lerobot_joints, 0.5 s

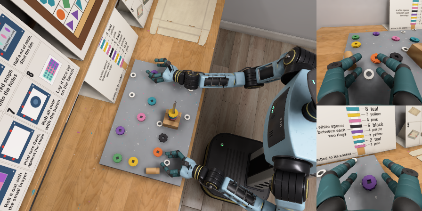R joints 16 10 -23 93 -33 -53 142, 647 -219 81, 89 -27 -37, -29 -96 0, 59, tips 19 -38 131, 19 38 131, -19 38 131, -19 -38 131. L joints -28 18 -6 130 2 -32 102, 469 203 67, 91 -16 -38, -17 -99 0, 33, tips 19 25 131, 19 -25 131, -19 -25 131, -19 25 131. Torso joints 685. Base. Camera 463 433 1264, 9 -37 -93, -97 -26 1
{"right_j1.pos": 15.9, "right_j2.pos": 9.9, "right_j3.pos": -22.6, "right_j4.pos": 92.8, "right_j5.pos": -33.3, "right_j6.pos": -53.2, "right_j7.pos": 142.0, "right_grip.pos": 53, "right_thumb_x.pos": 18.6, "right_thumb_y.pos": -38.0, "right_thumb_z.pos": 130.9, "right_index_x.pos": 18.6, "right_index_y.pos": 37.5, "right_index_z.pos": 130.8, "right_middle_x.pos": -18.6, "right_middle_y.pos": 37.7, "right_middle_z.pos": 131.0, "right_ring_x.pos": -18.6, "right_ring_y.pos": -37.8, "right_ring_z.pos": 131.0, "left_j1.pos": -27.8, "left_j2.pos": 18.0, "left_j3.pos": -6.3, "left_j4.pos": 130.1, "left_j5.pos": 1.5, "left_j6.pos": -32.4, "left_j7.pos": 102.3, "left_grip.pos": 30, "left_thumb_x.pos": 18.6, "left_thumb_y.pos": 24.9, "left_thumb_z.pos": 131.2, "left_index_x.pos": 18.6, "left_index_y.pos": -24.5, "left_index_z.pos": 131.2, "left_middle_x.pos": -18.6, "left_middle_y.pos": -24.8, "left_middle_z.pos": 131.4, "left_ring_x.pos": -18.6, "left_ring_y.pos": 25.0, "left_ring_z.pos": 131.0, "t1.pos": 684.7, "forward.pos": 0.0, "left.pos": 0.0, "turn_left.pos": 0.0}

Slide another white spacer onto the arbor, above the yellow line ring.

{"right_j1.pos": 15.9, "right_j2.pos": 9.9, "right_j3.pos": -22.6, "right_j4.pos": 92.7, "right_j5.pos": -33.3, "right_j6.pos": -53.2, "right_j7.pos": 142.0, "right_grip.pos": 53, "right_thumb_x.pos": 18.6, "right_thumb_y.pos": -37.8, "right_thumb_z.pos": 130.8, "right_index_x.pos": 18.6, "right_index_y.pos": 37.8, "right_index_z.pos": 130.9, "right_middle_x.pos": -18.6, "right_middle_y.pos": 37.9, "right_middle_z.pos": 130.8, "right_ring_x.pos": -18.6, "right_ring_y.pos": -37.3, "right_ring_z.pos": 130.9, "left_j1.pos": -27.9, "left_j2.pos": 17.2, "left_j3.pos": -6.7, "left_j4.pos": 126.2, "left_j5.pos": 1.1, "left_j6.pos": -28.5, "left_j7.pos": 101.8, "left_grip.pos": 30, "left_thumb_x.pos": 18.6, "left_thumb_y.pos": 24.7, "left_thumb_z.pos": 131.4, "left_index_x.pos": 18.6, "left_index_y.pos": -24.9, "left_index_z.pos": 131.3, "left_middle_x.pos": -18.6, "left_middle_y.pos": -25.0, "left_middle_z.pos": 131.5, "left_ring_x.pos": -18.6, "left_ring_y.pos": 25.4, "left_ring_z.pos": 131.0, "t1.pos": 684.7, "forward.pos": 0.0, "left.pos": -0.2, "turn_left.pos": 0.0}
